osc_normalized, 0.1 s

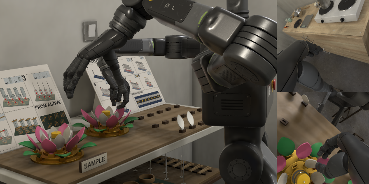R 478 -238 129, 21 -7 -98, -94 26 -22, 14, tips 16 32 124, 23 62 125, 7 62 125, -10 40 66, -22 39 60. L 243 424 316, 0 0 -100, -87 -50 0, 96, tips 15 12 123, 21 -106 124, 4 -106 125, -13 -107 122, -28 -104 102. Base. Camera -193 1332 504, 34 -92 -19, -94 -34 -3

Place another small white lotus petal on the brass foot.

[-0.005, 0.000, 0.039, 0.000, 0.000, 0.000, 0.70, 0.000, 0.000, 0.000, 0.000, 0.000, 0.000, 0.000, 0.000, 0.000, 0.000, 0.000, 0.000, 0.000, 0.000, 0.000, 0.000, 0.000, 0.000, 0.000, 0.000, 0.000, -1.00, 0.000, 0.000, 0.000, 0.000, 0.000, 0.000, 0.000, 0.000, 0.000, 0.000, 0.000, 0.000, 0.000, 0.000, 0.000, 0.000, 0.000, 0.000]
